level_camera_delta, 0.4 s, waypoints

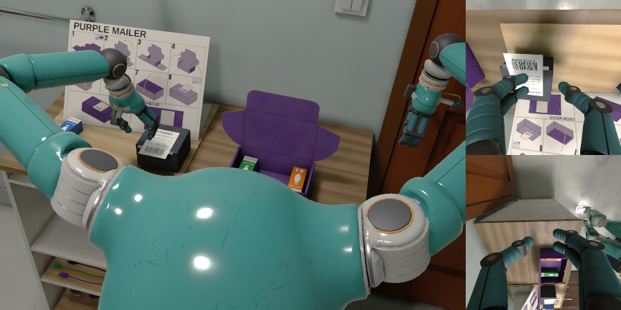R 450 772 1009, -12 99 1, -23 -1 -97, 30, tips 0 -24 145, 12 23 147, -12 23 147. L -214 856 1106, 17 96 21, -95 10 31, 47, tips 0 33 145, 12 -32 147, -12 -31 147. Base. Camera 995, 2 64 76, 100 -4 0

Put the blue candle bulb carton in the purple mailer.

R500499500500500500499t500500500i500500500m500501500 L355501523503503509501t500500500i500501500m500500500 B500500500
